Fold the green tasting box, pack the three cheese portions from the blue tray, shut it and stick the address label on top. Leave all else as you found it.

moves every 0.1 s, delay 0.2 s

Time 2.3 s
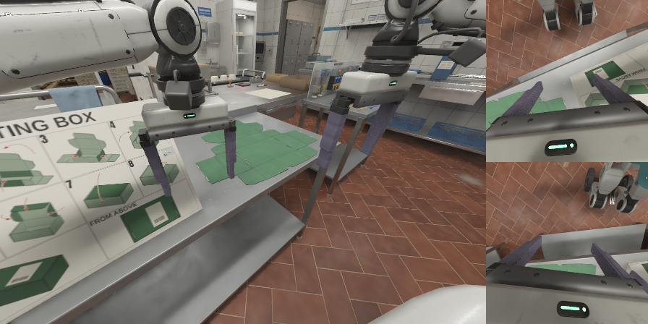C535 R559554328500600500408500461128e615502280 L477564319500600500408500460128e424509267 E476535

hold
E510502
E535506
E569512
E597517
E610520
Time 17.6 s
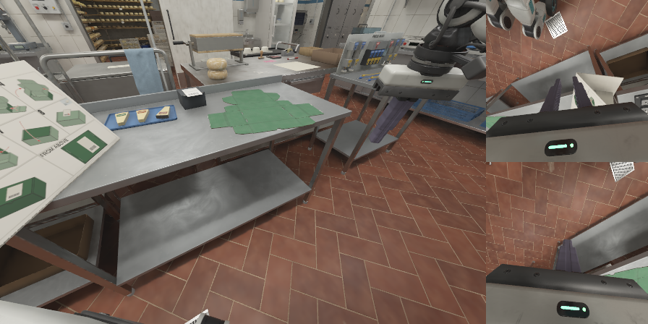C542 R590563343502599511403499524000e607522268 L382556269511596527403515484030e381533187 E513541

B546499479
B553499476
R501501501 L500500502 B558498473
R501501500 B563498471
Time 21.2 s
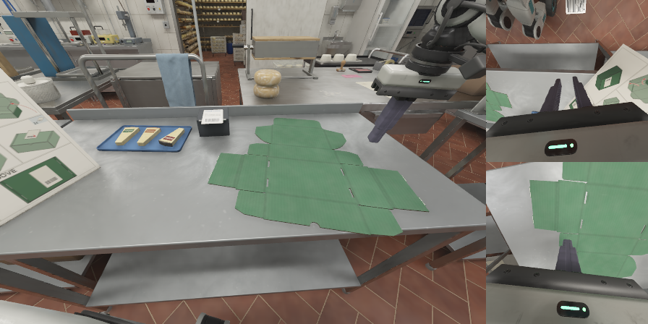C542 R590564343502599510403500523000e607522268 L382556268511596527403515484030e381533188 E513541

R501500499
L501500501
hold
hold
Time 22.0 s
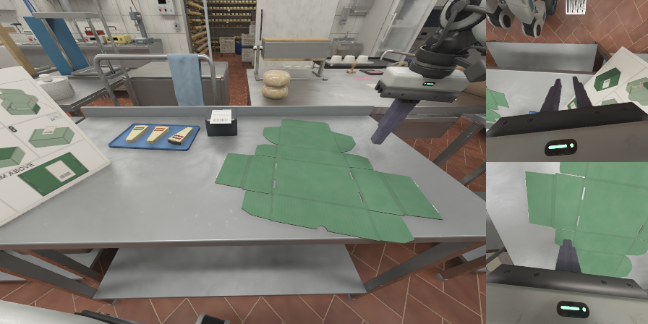C542 R596567343502600509403500522000e609524267 L387558279510596525402514487030e376528196 E513541

R529522500498499500500 L526509559500504501500
R523527500498499500500 L527509559500504502500e480497572
R513532500 L528508558499504502500
R504533501 L527508556499505501500
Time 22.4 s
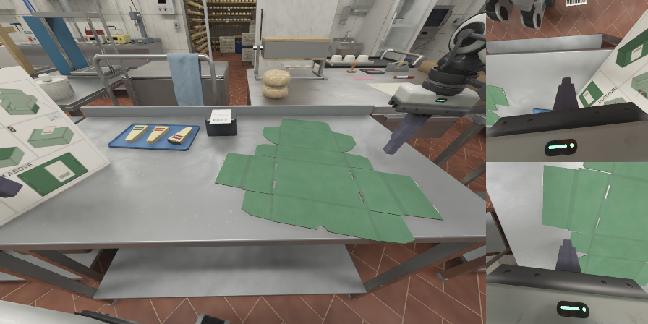C542 R608577343501600505402500521000e611528267 L399562304509597522401510492000e366522225 E513541

R500525500 L526506546500504501500
R499514500 L523504535500502501500
R498508500 L521503530500502501500e516546566
R496507501 L524504530500503501500e520526553
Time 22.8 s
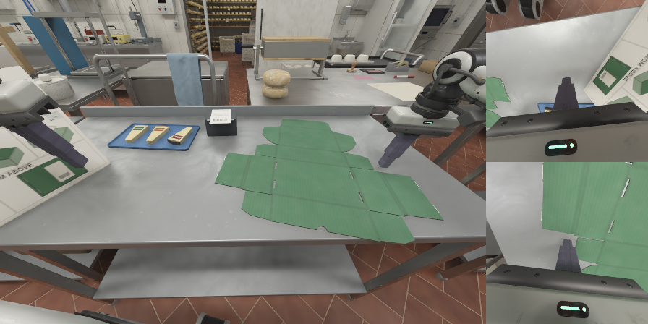C542 R609588343501600505402500521000e612533266 L410564324508598519400509498000e366537260 E513541

R493504502 L530502531500504502500e521506545
R489501502 L534501532500504502500e523498541
R483501504 L540501534499504502500e529494544
R479501505 L548502535499504501500e534490544
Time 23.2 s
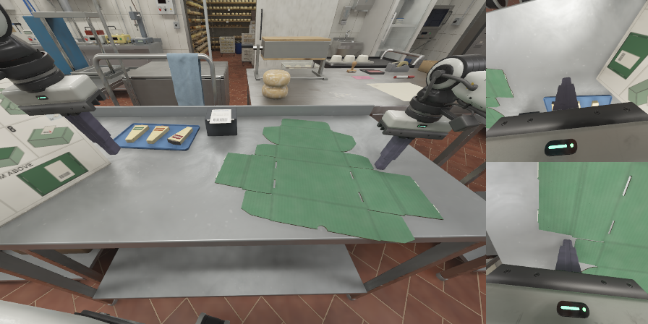C542 R607589344502600505402501521000e612534266 L422565338507598517400507503000e376543282 E513541

R476501505 L555500533499505502500
R473501505 L559499529499505502500
R475501505 L561499524499505501500
R477501505e494500505 L561499522499505501500e534450517
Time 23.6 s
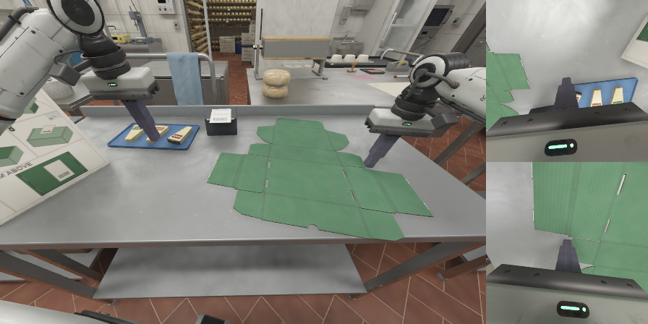C542 R598589345502600505402501521000e609534269 L445565351505599514401503509000e394539301 E513541

R481501504e494499505 L560501521499505502500e535444512
R485501502 L564503524499505502500e552462517
R498497503499495501500 L562512524498507501500e561490520
R506491504498486501500 L556521522497509500500e559503516
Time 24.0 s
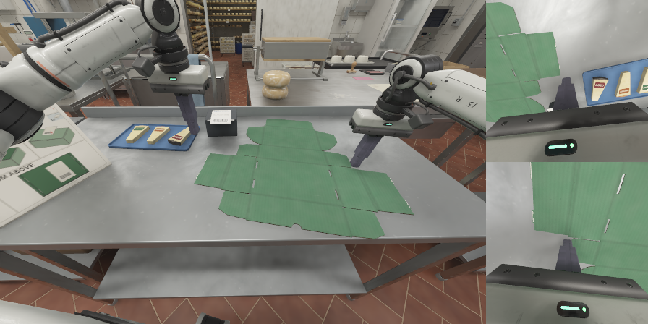C542 R590589347502600505402501521000e606534272 L472566361502599511401500517000e415524310 E513541

R510490503498486500500 L540537520496511501500
R506495501 L522553516495512501500
L508547510496509500500
L501523504
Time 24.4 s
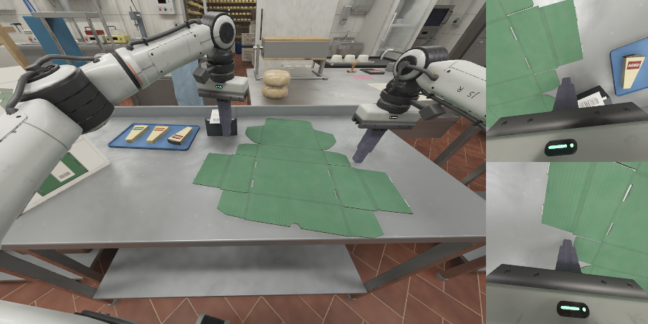C542 R592586348500600503400500505000e604532273 L489580369500600504405499532000e436529315 E513541

L500505500500502499500
hold
R500500500 L500501500
hold
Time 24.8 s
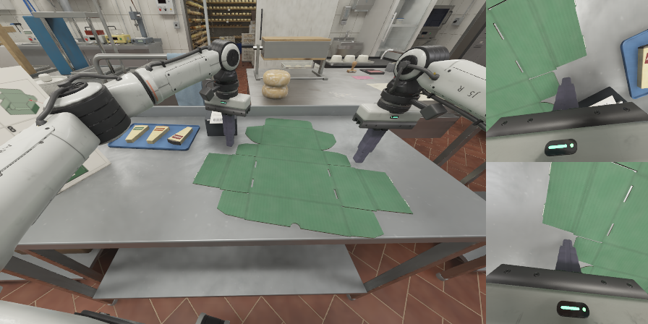C542 R592586348500600503400500505000e604532273 L489586370500600502407499536000e437532316 E513541

L500500496500498500500
L499500490500497500500
R499505500500498500500 L500505490500497500500
R498511501500497500500 L503512495
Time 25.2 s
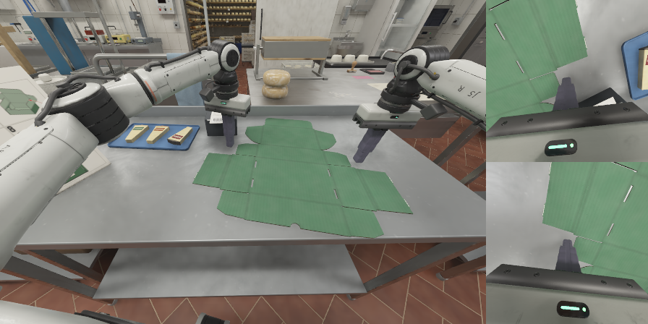C542 R592586348500600503400500506000e604532273 L489586369500600503406499535000e437532316 E513541

R495512502500497500500 L507512498
R489506503 L512506498
R487501503503499500500 L512499497502500499500
R492496502507500499500 L507495499507500498500e489495499
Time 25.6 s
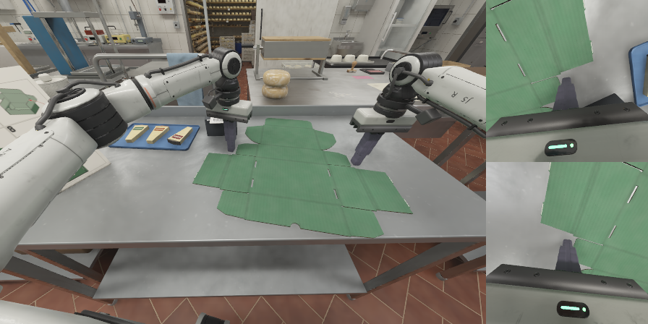C542 R591589348501600503400501502000e604533274 L491589367500600503405499532000e435534316 E513541

R493492502512500499500 L505491499512501497500
R492488502516499499500 L506487498515501496500
R489485501514503501500 L509485497512497495500
R487483500508511504500 L512484496506490494500
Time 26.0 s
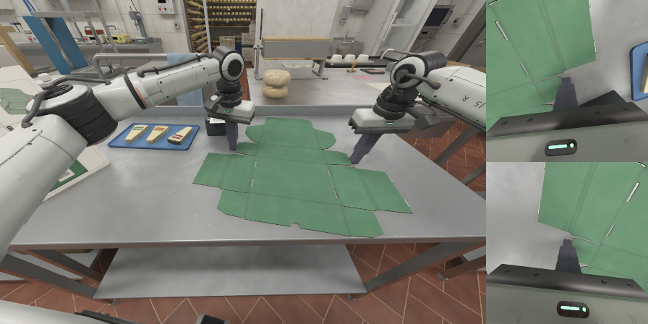C542 R590586349505598518400505503000e611533267 L492586366501598519405495531000e428532315 E513541

R484483502502512509500 L515483496499488491500
R482484502500508515500 L518484496495492486500
R479488503500502518500 L520488496493497483500
R476492504499498518500 L523492496493502483500
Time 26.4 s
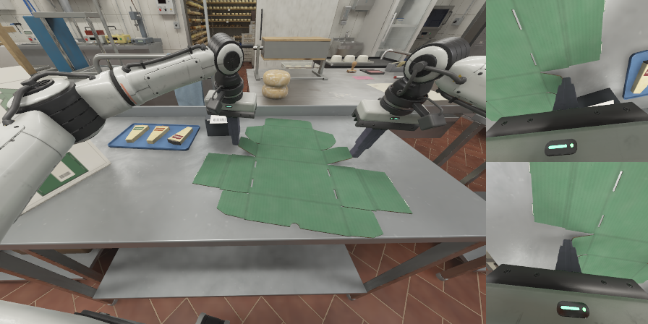C542 R586579349498597524402494519000e613532265 L496579365510597522402506517000e427530314 E513541

R475495505497496514500 L524495496493505488500
R479493504496496508500 L521493497494504493500
R480493503496497504500 L521493496495503497500
R479495504496497503500 L521494496495503499500
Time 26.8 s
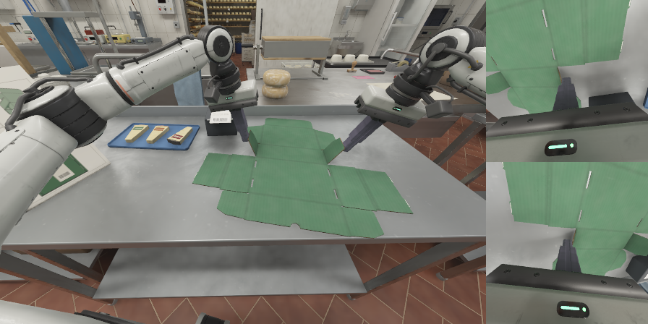C542 R576575351478596520404475515000e610533268 L506575363528595511405525519000e428533315 E513541

R478497504497498503500 L521497496496502499500e522493502
R479500504 L521500497
R480507504 L520507497
R481517503 L519516497
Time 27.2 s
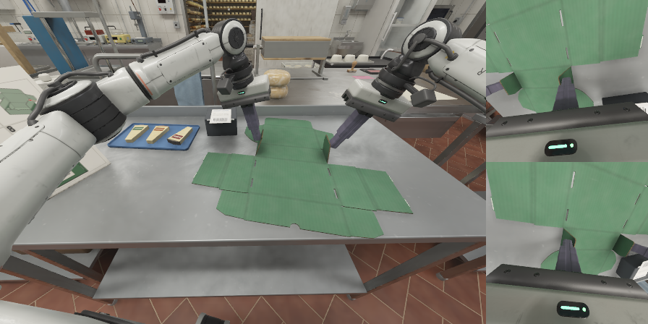C542 R568574352474595515405472514000e605532272 L514574362529596505406527520000e436531315 E513541

R484523503 L517523498
R489526502 L512526498
R493525501 L507525499
R496519501 L504519499
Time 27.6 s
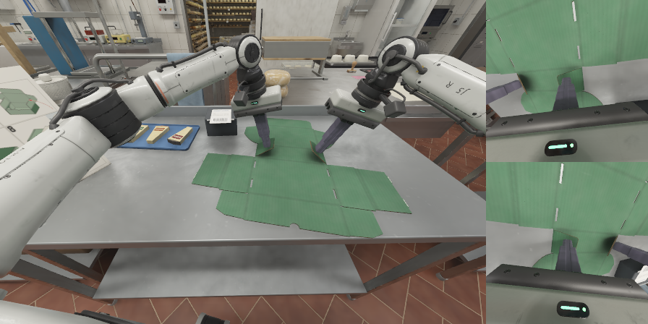C542 R560581354474595515405472514000e602534275 L522581361529596505406528520000e442533316 E513541

R498511500 L502511500
hold
R500489500498500498500 L500489500500500502500
R501462500498500496540 L499461500500500504540
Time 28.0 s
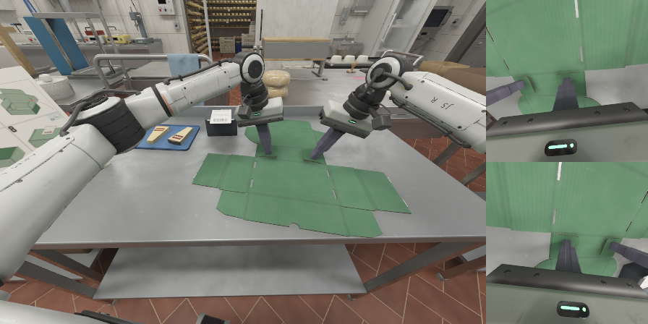C542 R559587354474595516405472514000e603538275 L523587361529595506406528520000e442537316 E513541

R509444494499500495540 L488444497500499505540e507464496
R523449482498501494540 L472449490500499506540
R537470472496501494540 L456470486499500507540
R546490463495500495534 L444490482497500507540
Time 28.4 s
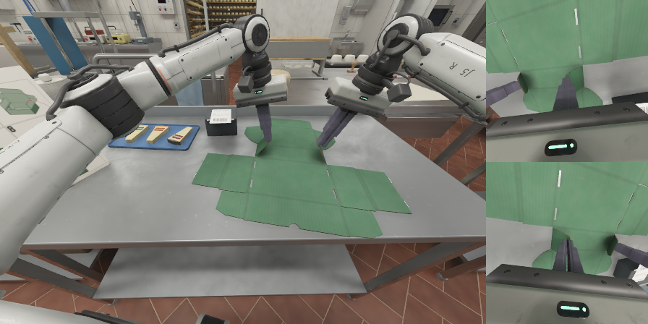C542 R562571352480597514403478515015e599530276 L519571359523597506404522519000e445529315 E513541

R551501459495500496500 L438500479496500506534
R553503458495500496500 L436504477496500506500e448504492
R551508459495500496500 L438509478497500506500e448502487
R548516461495500495500 L441516479497499506500e452499484
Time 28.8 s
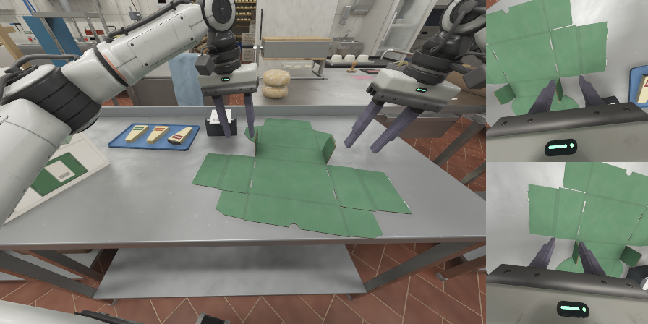C542 R585566333488599507402487517060e615527262 L492566350513599502403512519060e423526313 E513541

R536533471496500496500 L456533484496499505500e462509486
R518551486 L477552492e477522493
R505547496 L493548498e488521497
R501522500499500500500 L498523499
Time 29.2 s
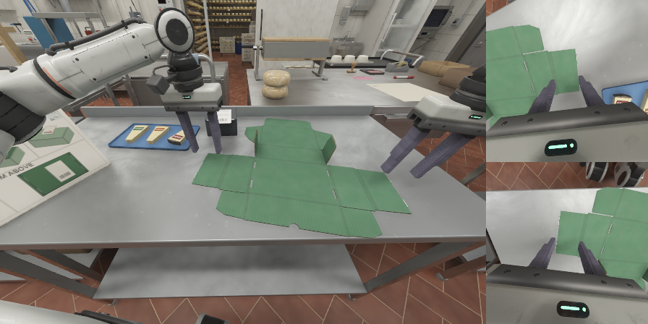C542 R600580321493600502402493517060e625534250 L473580344507600499402507517060e406530308 E513541

R500503500
L500500500
hold
R498504501 L501504500
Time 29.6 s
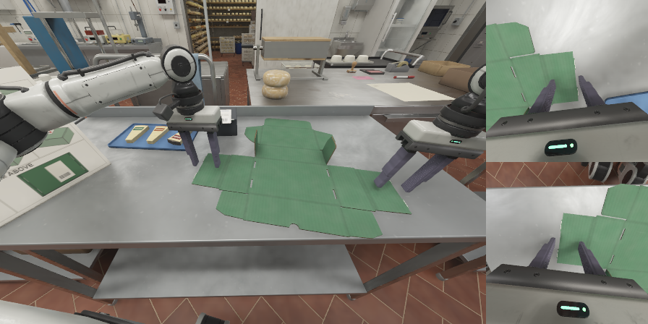C542 R600586321493600501402493517060e625536250 L473586343507600499402507517060e405533307 E513541

R495510501 L501510499
R492510501 L504510499
R490505501 L508505499
R491498501 L508498499
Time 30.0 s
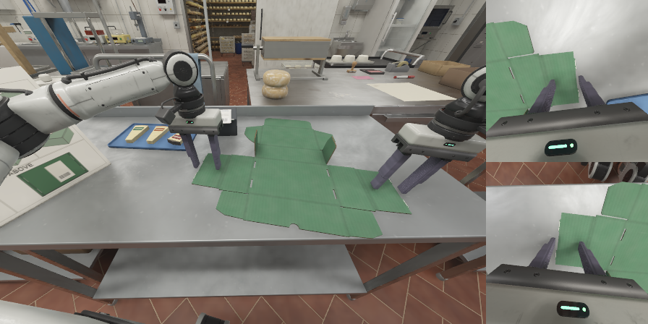C542 R598589321493600501402493517060e625537250 L474589343507600498402507517060e405534307 E513541

R494494501 L505493499
R493488502 L506487499
R492483502 L507483499
R489480502 L510480498
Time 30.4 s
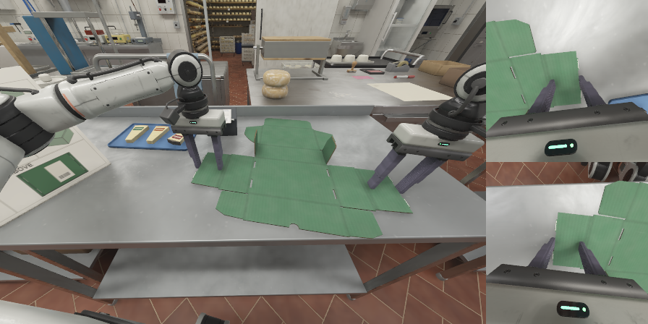C542 R597586321495600501402495518061e624536251 L475586343505600499402505517061e407533308 E513541

R487479502 L513479497
R483480503e494489507 L517479497
R478482504 L522482496
R474486505 L526486495
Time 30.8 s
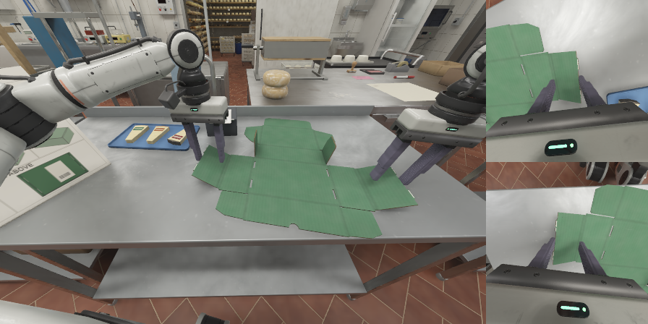C542 R594579322495600501402495518061e623533253 L477579343505600499402505517061e409530309 E513541

R472492505 L528492495
R471499505 L529498495e515496504
R472504505 L528503495e515497504
R488510502 L512509498
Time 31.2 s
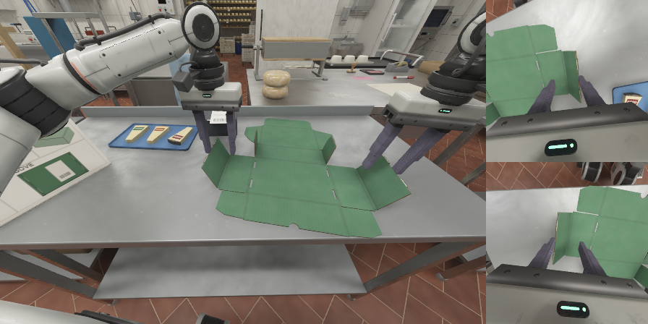C542 R586571324496600502402496518061e619529258 L486571341505600499402505517061e417526312 E513541

R513515498 L487514502
R531514495 L469513506
R536508494499500503460 L464507506499500497460
R521498480500500501460e516499476 L473497488500500499460
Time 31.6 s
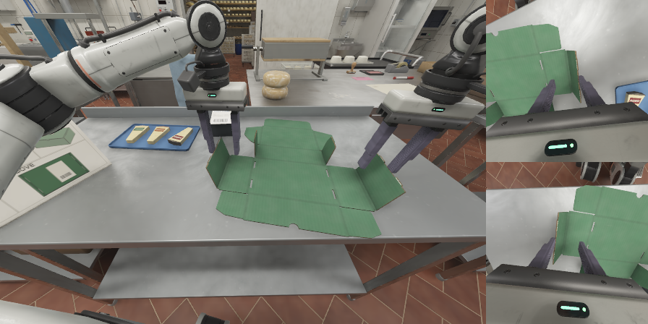C542 R588572323495600501402495517060e620529257 L484572342505600499402505518060e416526311 E513541

R497490457500500499460e518490468 L488491458500500502460
R482495444500499497500e517494468 L499495440500501504500
R478504442498498496500e514499472 L502504439500502505500
R481523458498494497462 L504523456500507504460
